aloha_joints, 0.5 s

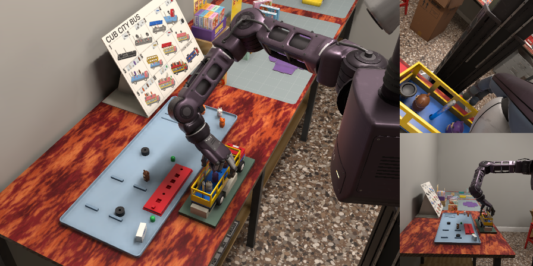R joints 91 45 -125 95 123 -72 -123, 367 -198 96, 0 -3 -100, -93 38 -1, 66, tips 12 -1 105, 20 77 106, 5 77 105, -9 36 48, -19 35 44. Torso joints 709. Base. Camera 332 675 987, 7 -75 -66, -100 -10 0
[1.580, 0.789, -2.187, 1.662, 2.146, -1.263, -2.146, 0.82, 0.012, -0.001, 0.105, 0.020, 0.077, 0.106, 0.005, 0.077, 0.105, -0.009, 0.036, 0.048, -0.019, 0.035, 0.044, 0.709, 0.000, 0.000, 0.000]

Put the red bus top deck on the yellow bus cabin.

[1.618, 0.875, -2.143, 1.676, 2.224, -1.218, -1.964, 0.81, 0.012, 0.001, 0.105, 0.020, 0.078, 0.106, 0.005, 0.078, 0.105, -0.008, 0.034, 0.054, -0.018, 0.034, 0.049, 0.709, 0.000, 0.000, 0.000]
